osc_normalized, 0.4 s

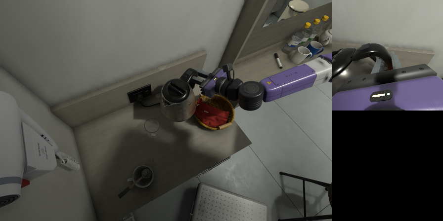R 654 532 259, 44 82 -37, 90 -42 13, 24. Camera 170 497 806, 46 13 -88, 31 -95 2

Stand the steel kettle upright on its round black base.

[0.171, -0.141, -0.084, 0.028, 0.050, -0.330, 1.00]
